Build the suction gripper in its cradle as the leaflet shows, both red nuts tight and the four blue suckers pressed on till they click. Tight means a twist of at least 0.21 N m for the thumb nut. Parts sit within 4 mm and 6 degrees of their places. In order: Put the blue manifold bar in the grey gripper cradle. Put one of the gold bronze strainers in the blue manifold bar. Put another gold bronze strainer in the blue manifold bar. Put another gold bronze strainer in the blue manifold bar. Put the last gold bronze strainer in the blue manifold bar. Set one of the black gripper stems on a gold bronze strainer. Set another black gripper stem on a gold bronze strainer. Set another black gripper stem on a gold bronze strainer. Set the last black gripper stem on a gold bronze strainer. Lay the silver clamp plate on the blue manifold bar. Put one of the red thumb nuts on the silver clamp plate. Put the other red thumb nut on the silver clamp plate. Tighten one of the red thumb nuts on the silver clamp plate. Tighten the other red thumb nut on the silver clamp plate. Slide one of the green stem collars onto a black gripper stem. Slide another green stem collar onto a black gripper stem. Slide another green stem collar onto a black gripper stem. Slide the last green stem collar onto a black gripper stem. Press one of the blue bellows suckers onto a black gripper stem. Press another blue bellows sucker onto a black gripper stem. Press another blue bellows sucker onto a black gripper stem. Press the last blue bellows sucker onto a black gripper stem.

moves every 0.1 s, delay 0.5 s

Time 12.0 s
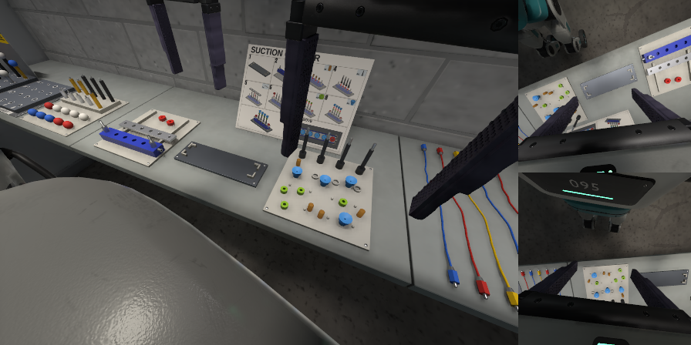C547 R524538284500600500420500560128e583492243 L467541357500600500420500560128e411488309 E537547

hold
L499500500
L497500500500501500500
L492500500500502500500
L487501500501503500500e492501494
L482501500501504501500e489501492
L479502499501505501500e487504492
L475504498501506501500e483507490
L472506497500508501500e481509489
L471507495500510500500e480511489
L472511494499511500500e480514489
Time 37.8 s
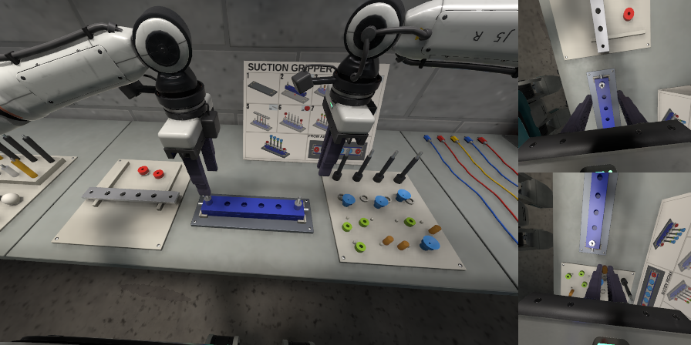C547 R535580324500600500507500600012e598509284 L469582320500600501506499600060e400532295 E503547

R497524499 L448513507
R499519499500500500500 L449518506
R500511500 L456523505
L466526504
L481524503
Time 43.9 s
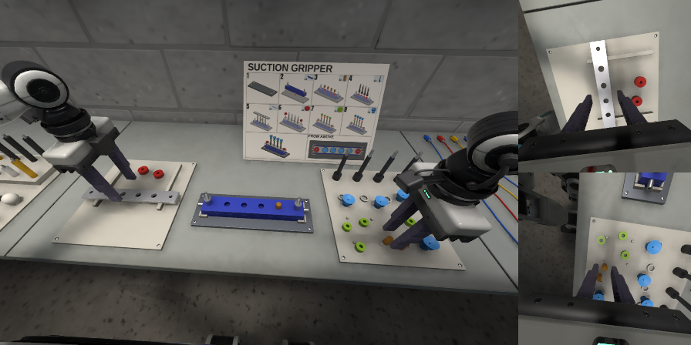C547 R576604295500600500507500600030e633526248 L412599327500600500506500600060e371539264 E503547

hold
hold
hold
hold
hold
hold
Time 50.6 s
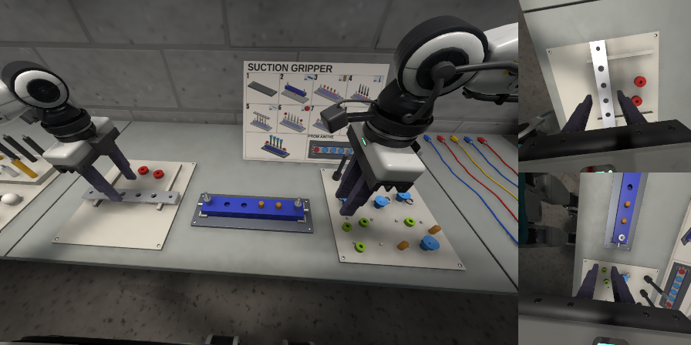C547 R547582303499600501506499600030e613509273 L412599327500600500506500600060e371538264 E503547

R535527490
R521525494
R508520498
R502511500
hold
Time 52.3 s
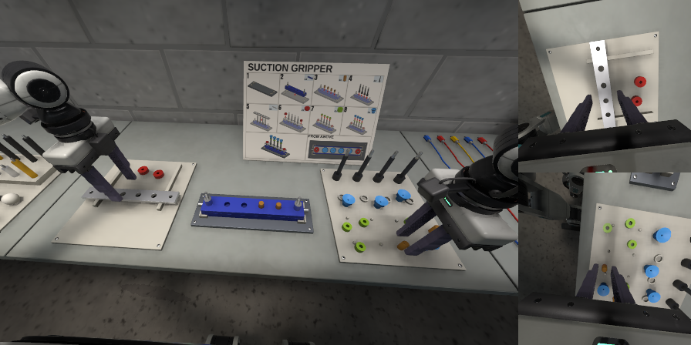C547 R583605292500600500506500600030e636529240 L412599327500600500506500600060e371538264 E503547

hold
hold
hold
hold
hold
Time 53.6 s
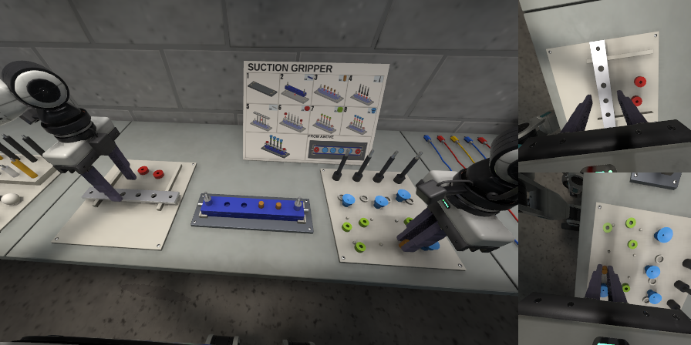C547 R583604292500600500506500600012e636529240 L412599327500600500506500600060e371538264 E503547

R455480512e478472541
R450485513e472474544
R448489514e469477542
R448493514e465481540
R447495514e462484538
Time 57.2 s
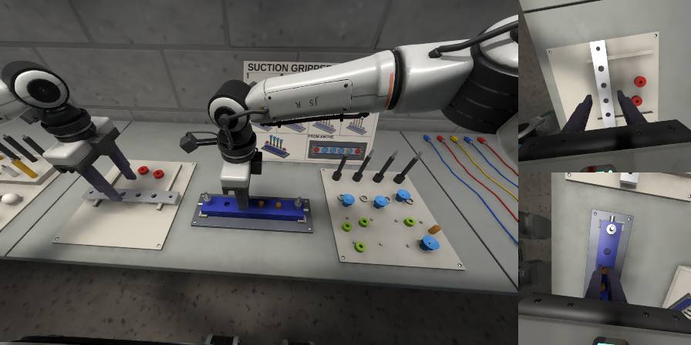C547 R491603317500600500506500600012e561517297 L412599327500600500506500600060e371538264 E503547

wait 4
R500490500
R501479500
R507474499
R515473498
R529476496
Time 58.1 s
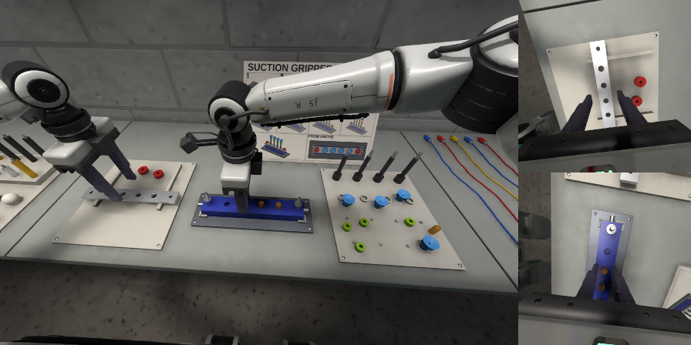C547 R491603317500600500506500600030e561517297 L412599327500600500506500600060e371538264 E503547

R542479495
R550483494e547488486
R553488493e548490482
R554491493
R554493493
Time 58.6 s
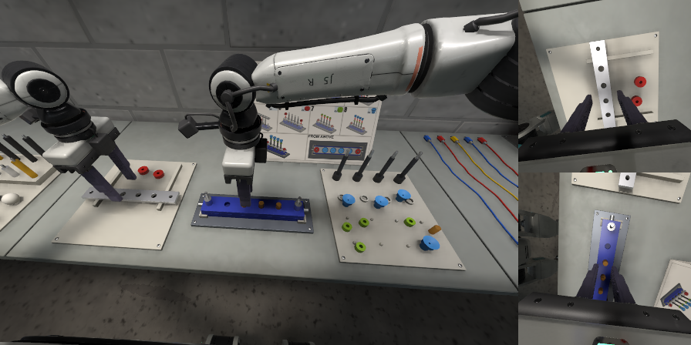C547 R494593316500600500506500600030e565512295 L412599327500600500506500600060e371538264 E503547

R554495493
R554497493
R555498493e541506470
R555500493e538507467
R554501493e535511466
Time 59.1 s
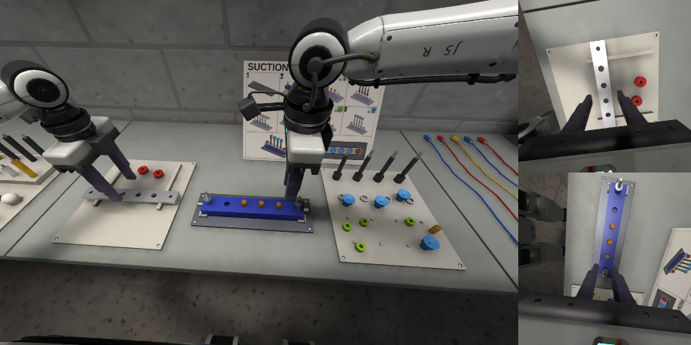C547 R521584313499600501506499600030e591506287 L412599327500600500506500600060e371538264 E503547

R554503493e532514465
R554504494e528515465
R554506493e525517464
R553508493e522518464
R553510493
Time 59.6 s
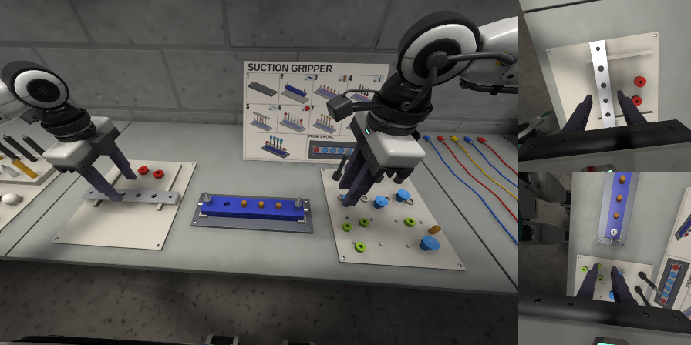C547 R551582309499600501506499600030e615510270 L412599327500600500506500600060e371538264 E503547

R553513494
R551516494
R544520494499501499500
R534523495
R520522498
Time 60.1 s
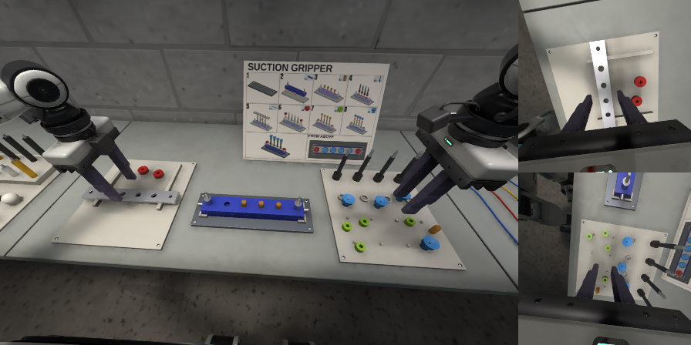C547 R580585305499600500506500600030e631519250 L412599327500600500506500600060e371538264 E503547

R508517500
R502510500
hold
hold
hold
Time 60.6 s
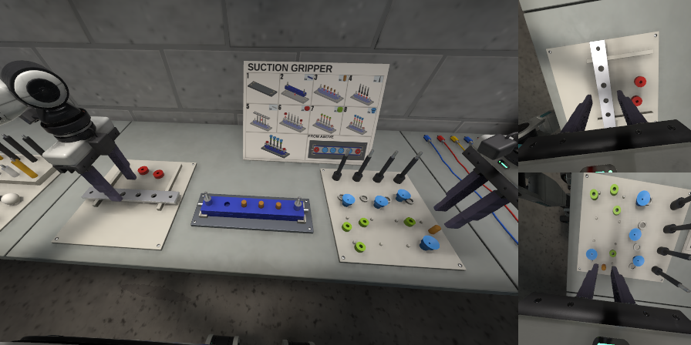C547 R605595302499600500507500600030e637529234 L412599327500600500506500600060e371538264 E503547

hold
R499508500
R499516500
R500518500
R500515500
R500508500
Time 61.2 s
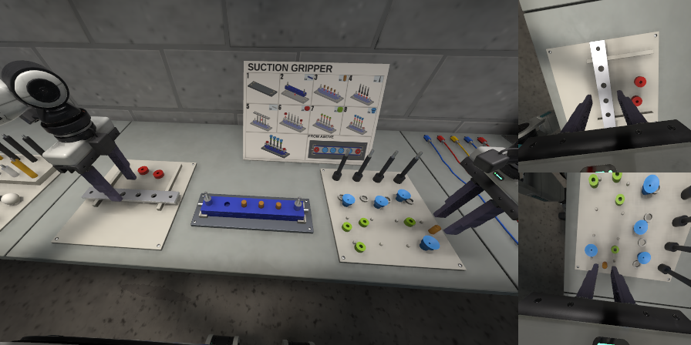C547 R607600302500600500507500600030e637530233 L412599327500600500506500600060e371538264 E503547

hold
R500500500
R500500500500500500470
hold
hold
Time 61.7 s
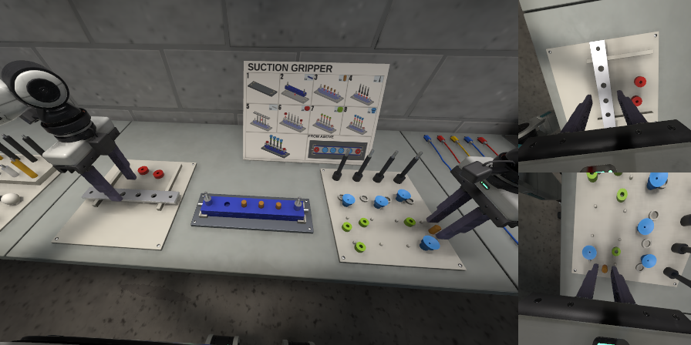C547 R607606302500600499507501600030e637531234 L412599327500600500506500600060e371538264 E503547

hold
hold
hold
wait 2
R500489500
R500478500
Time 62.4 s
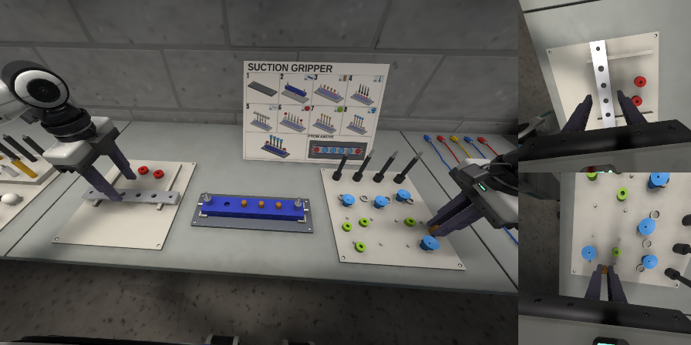C547 R607607302500600500507500600012e637532234 L412599327500600500506500600060e371538264 E503547

R499469500
R498464500
R492467501500500500500e498489505
R483473502
R468477504
R456481505
R450485506
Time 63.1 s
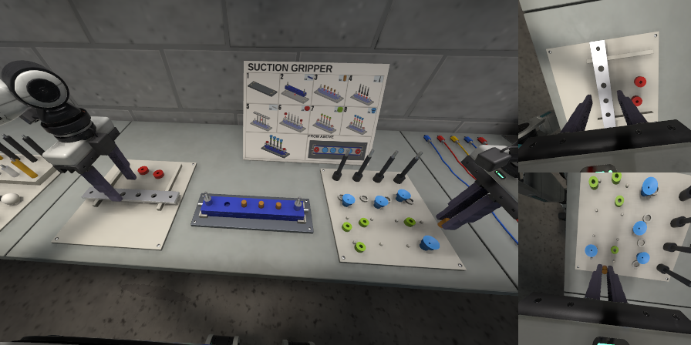C547 R607597302500600500507500600012e637531233 L412599327500600500506500600060e371538264 E503547

R448489506e485478532
R447492506
R447493507
R447495507
R447496507e471481534
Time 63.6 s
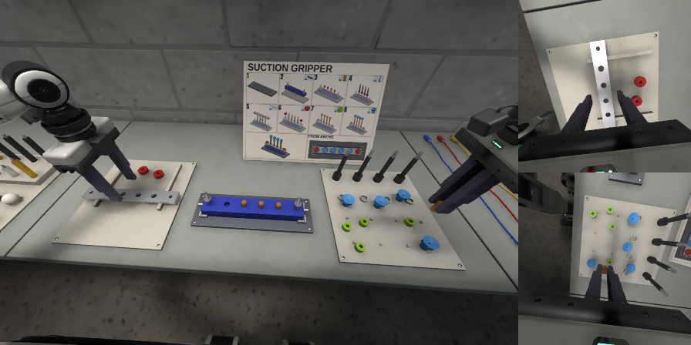C547 R591583304501600500507500600012e635523241 L412599327500600500506500600060e371538264 E503547

R447497507
R447498507
R447499507
R447501507
R447502506
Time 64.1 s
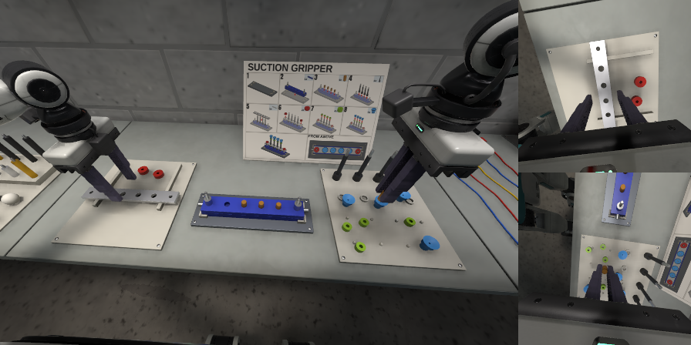C547 R562579307501600500507500600012e624513261 L412599327500600500506500600060e371538264 E503547

R447504506e455494524
R448505507e454496521
R448506507e454499518
R448508507
R448510507
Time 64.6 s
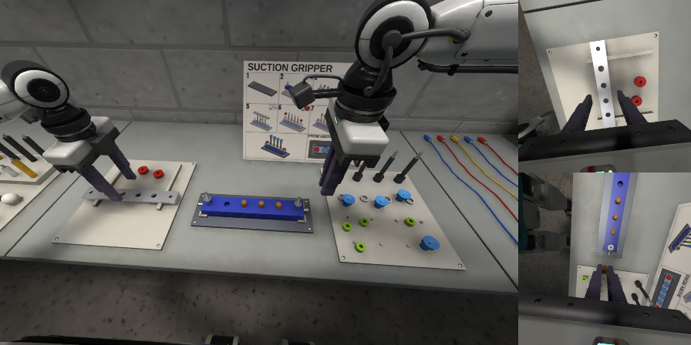C547 R533579311501600499507501600012e603505279 L412599327500600500506500600060e371538264 E503547

R448512507
R450515506
R458519506
R467522505
R481521504
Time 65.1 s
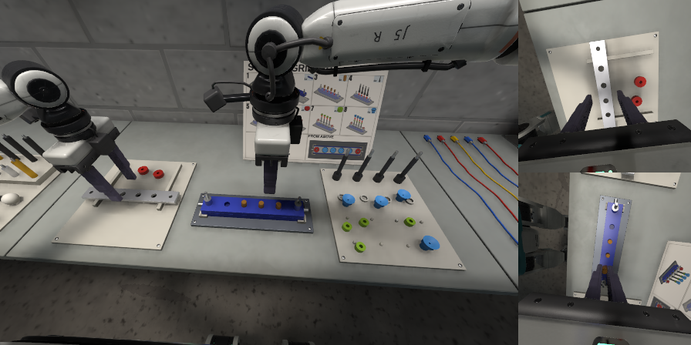C547 R504582314501600499507501600012e577505291 L412599327500600500506500600060e371538264 E503547

R493518503
R499510501
hold
hold
hold
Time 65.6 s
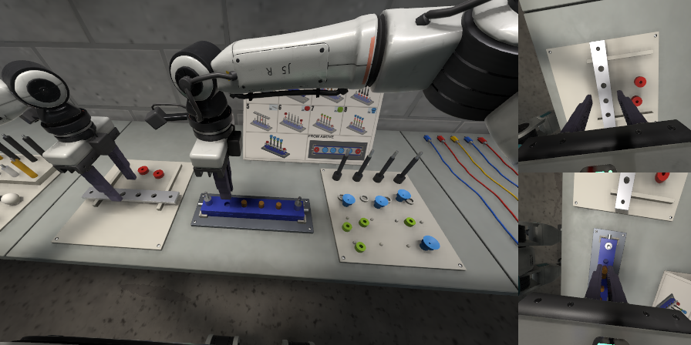C547 R481592317501600499507501600012e552512295 L412599327500600500506500600060e371538264 E503547

hold
R501506501
R502511501
R501513500
R500511500
R500510500
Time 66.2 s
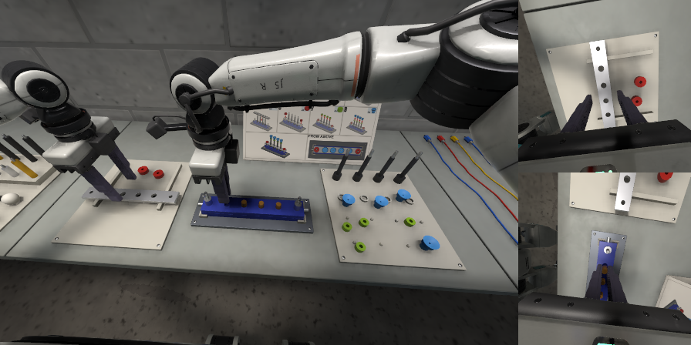C547 R480595317500600500507500600012e551515295 L412599327500600500506500600060e371538264 E503547

R500510500
R500506500
hold
hold
R500502500500500500518
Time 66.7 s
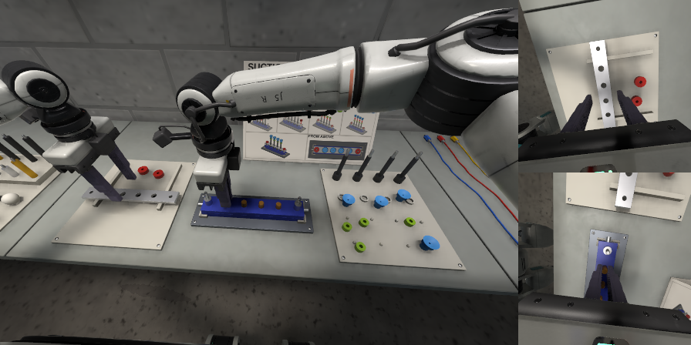C547 R480601317500600500507500600012e551517296 L412599327500600500506500600060e371538264 E503547

hold
hold
hold
hold
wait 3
R500489500
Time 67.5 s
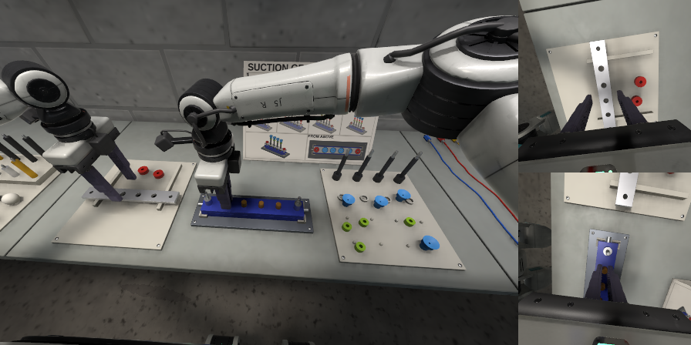C547 R480603318500600500507500600012e550518296 L412599327500600500506500600060e371538264 E503547

R500477500
R501466500
R503461501e503478494
R512461505
R523464509
R535469512
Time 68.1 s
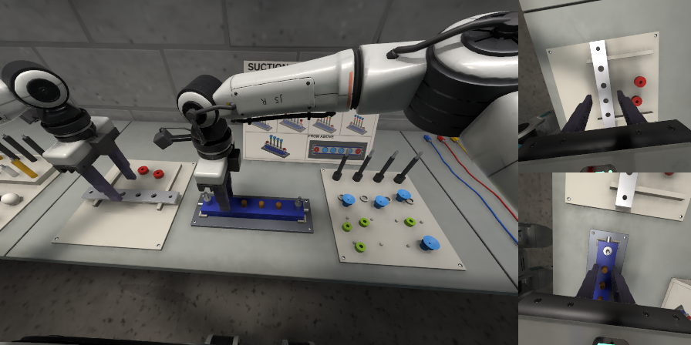C547 R480600317500600500507500600030e551518296 L412599327500600500506500600060e371538264 E503547

R544474515
R548478517
R549481517
R550484518
R551487519
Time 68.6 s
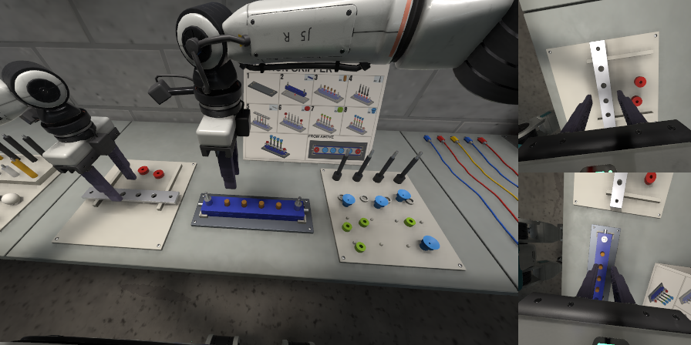C547 R488580320500600500507500600030e556507294 L412599327500600500506500600060e371538264 E503547

R551491519
R551494519e528500490
R552497519
R552499519
R552504518
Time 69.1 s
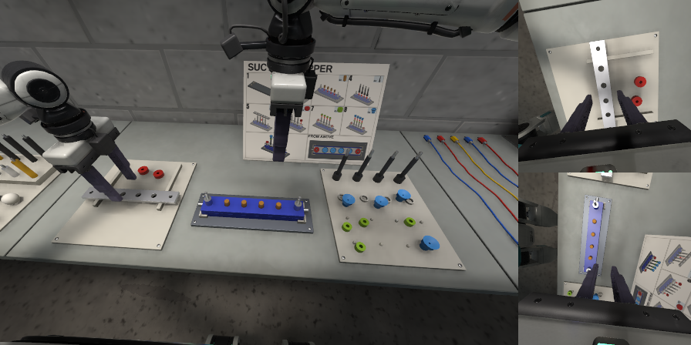C547 R514569330499600500507500600030e577504291 L412599327500600500506500600060e371538264 E503547

R551509518
R543515516
R532520512
R518521507
R507518503
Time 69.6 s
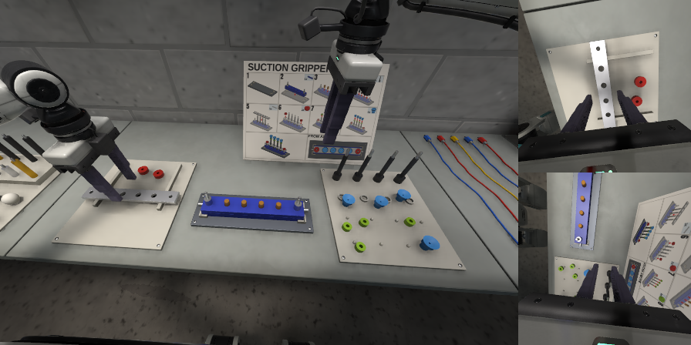C547 R543566340499600500507500600030e593505286 L412599327500600500506500600060e371538264 E503547

R501511500
hold
R500500500
hold
hold
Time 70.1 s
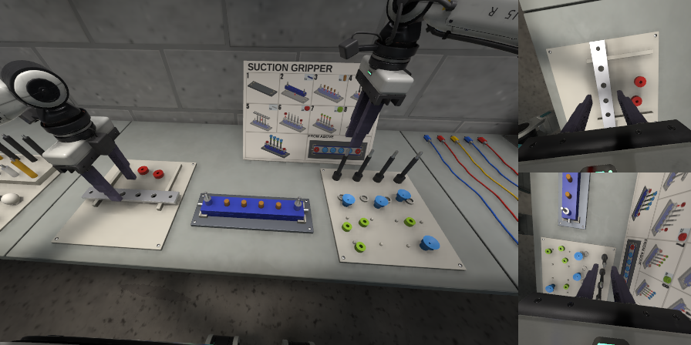C547 R560576347500600500507500600030e601512283 L412599327500600500506500600060e371538264 E503547

hold
R500509499
R500518499
R500524500e502507501
R500525500e501505501
R499525499500499500500e501508502
R499522500
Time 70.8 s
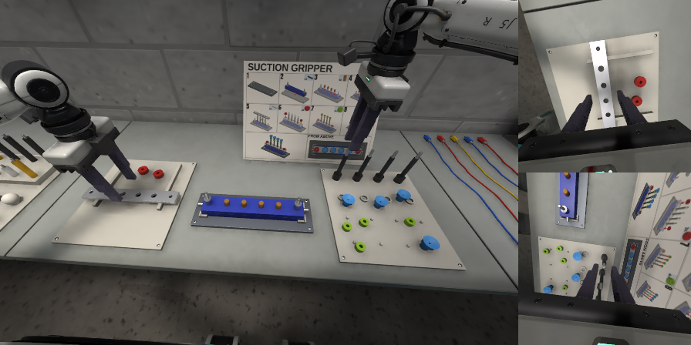C547 R561578347500600500507500600030e602513284 L412599327500600500506500600060e371538264 E503547

R500513501
hold
hold
R500500500500500500470
hold
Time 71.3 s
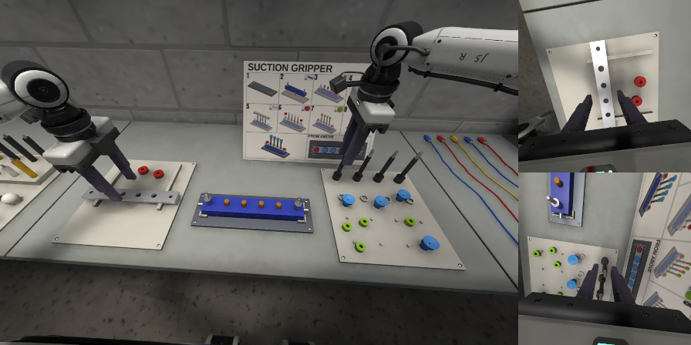C547 R560591346500600500506500600030e602517284 L412599327500600500506500600060e371538264 E503547

hold
hold
hold
hold
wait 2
R500487500
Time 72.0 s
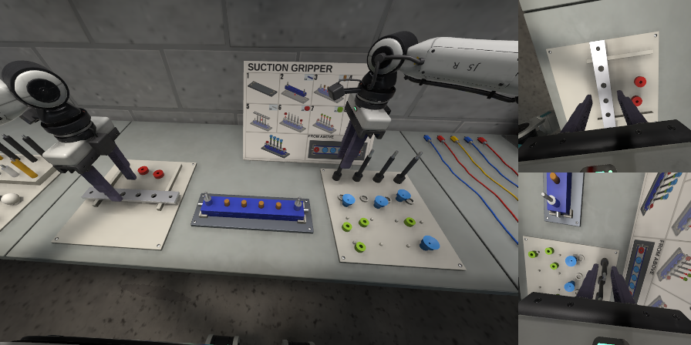C547 R560593346500600500506500600024e603519285 L412599327500600500506500600060e371538264 E503547

R500473500
R500461500
R499456499
R492460496
R482467493
R469473489
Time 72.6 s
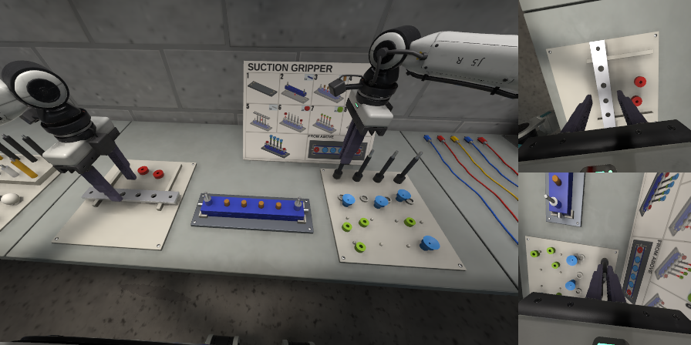C547 R560589346500600500506500600010e602518284 L412599327500600500506500600060e371538264 E503547

R457477485500500500500
R450483482e477485505
R448488481e475486505
R448493481e473489507
R448495481
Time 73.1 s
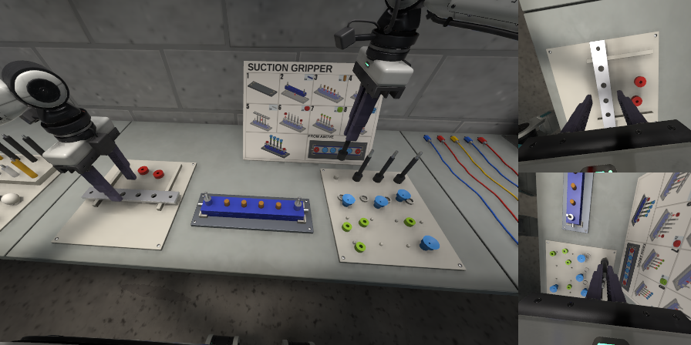C547 R555569344500600500506500600010e599509283 L412599327500600500506500600060e371538264 E503547

R447499481
R447502481
R447505481
R448508481
R449512482
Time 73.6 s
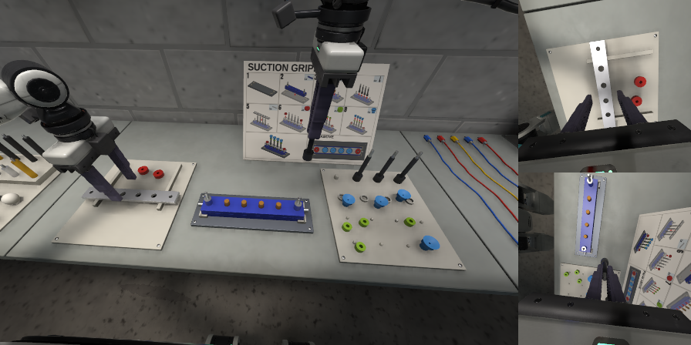C547 R528562334501600500506500600010e587502286 L412599327500600500506500600060e371538264 E503547

R451516483
R457522485e466505501
R465526488
R479525493
R492521497
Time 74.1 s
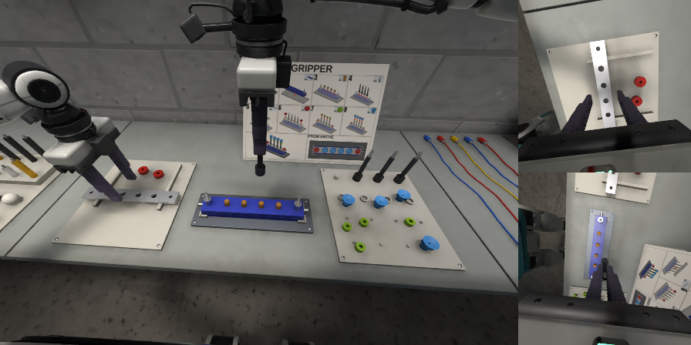C547 R498564324501600500506500600010e567500290 L412599327500600500506500600060e371538264 E503547

R499512499
hold
hold
hold
hold
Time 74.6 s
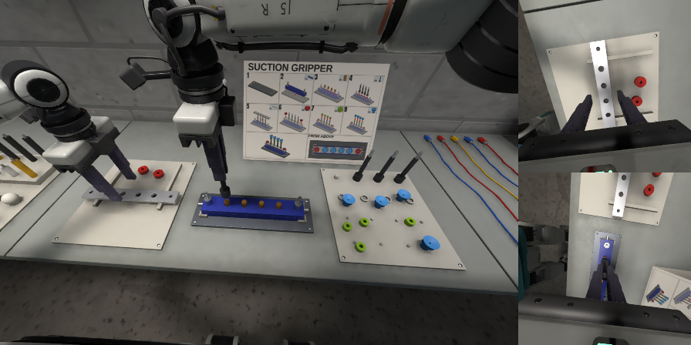C547 R480576317501600500506500600010e551504292 L412599327500600500506500600060e372538264 E503547

R500506501
R500511501
R500513501
R500512501
R500511500
R500509499
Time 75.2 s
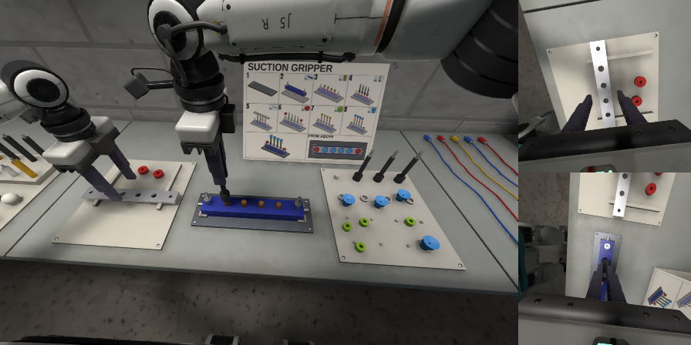C547 R480578317500600500506500600010e551505292 L412599327500600500506500600060e371538264 E503547

R500505500
hold
hold
R500502500500500500520
hold
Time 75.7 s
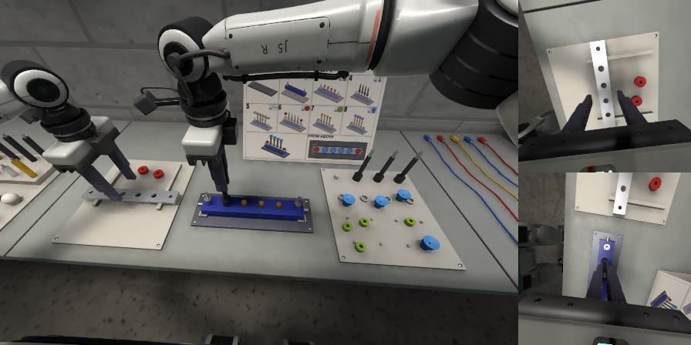C547 R480585317500600500506500600010e551508293 L412599327500600500506500600060e371538264 E503547

hold
hold
hold
R500499500
hold
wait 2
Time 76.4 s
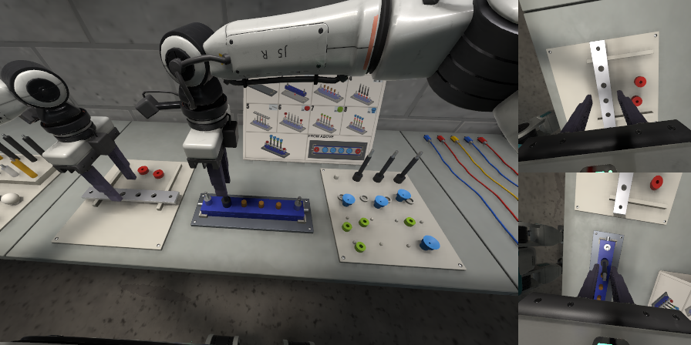C547 R480586317500600500506500600030e551509294 L412599327500600500506500600060e371538264 E503547

R500489500
R500476500
R500467500
R502463501
R511465503
R523469507
R536475511
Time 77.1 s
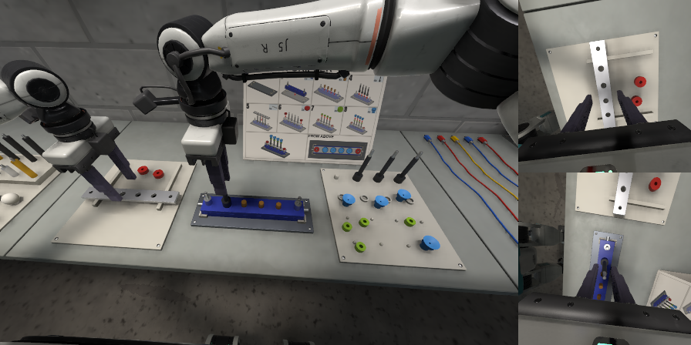C547 R480583317500600500506500600030e551508293 L412599327500600500506500600060e371538264 E503547

R546480513
R550484514
R551487515e538495493
R552490515
R553493515
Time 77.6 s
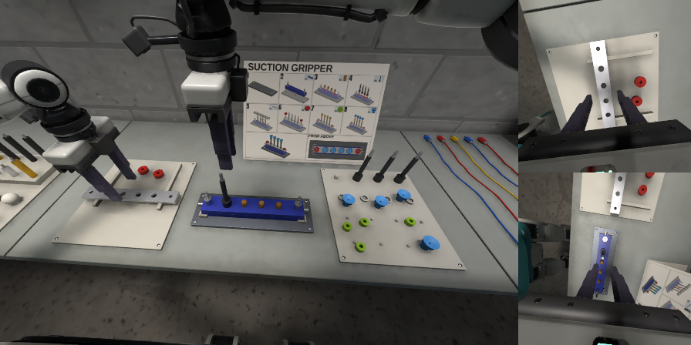C547 R487564320500600500506500600030e555501291 L412599327500600500506500600060e371538264 E503547

R553496516
R553498516
R552500516
R553502515
R553504516e525506490
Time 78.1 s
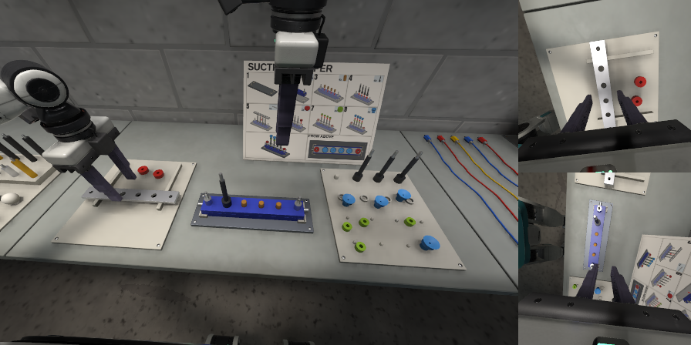C547 R515557328499600500506500600030e576498288 L412599327500600500506500600060e371538264 E503547

R553506516e522506490
R551509515e521509491
R550513514e519511493
R546518514
R539523512
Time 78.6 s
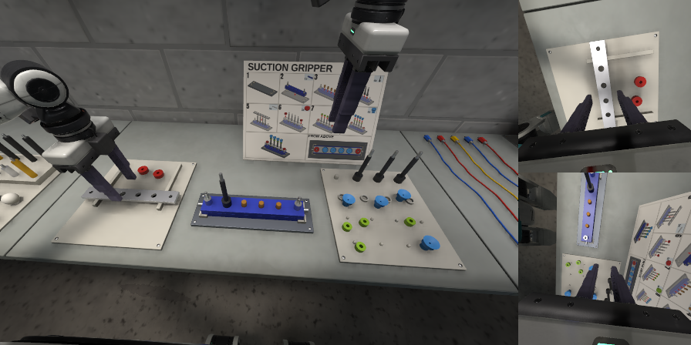C547 R544557336499600500506500600030e594502283 L412599327500600500506500600060e371538264 E503547

R524528508
R511530504
R504526501
R501519500
R499511500
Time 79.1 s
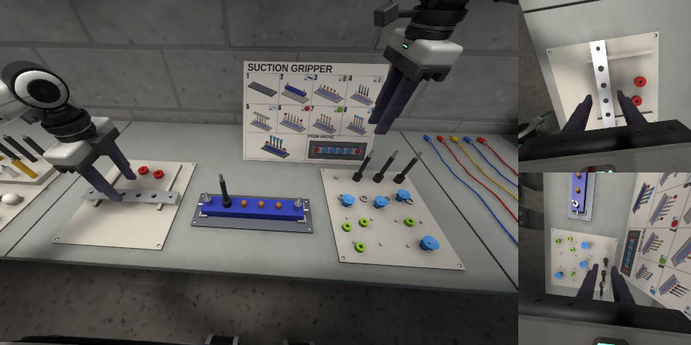C547 R571564344500600500506500600030e605508279 L412599327500600500506500600060e371538264 E503547

hold
R500500500
hold
hold
R500508499
